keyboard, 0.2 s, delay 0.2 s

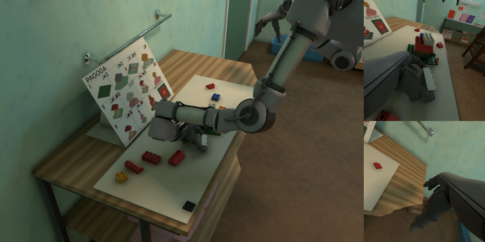R 402 590 1479, 6 100 8, -77 -1 63, 96, tips 15 -12 123, 26 105 124, 5 106 125, -16 106 122, -40 102 103. L 77 796 952, 70 71 -5, 1 -8 -100, 42, tips 14 -7 125, 24 -85 126, 5 -45 63, -12 -43 56, -28 -41 51. Base. Camera 1583, 0 59 81, 100 0 0

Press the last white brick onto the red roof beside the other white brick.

L> d1 r1 i1 j13 z11 thumb 0 2 0 index 1 -2 0 middle 0 0 4 ring 0 1 3 little 0 1 2
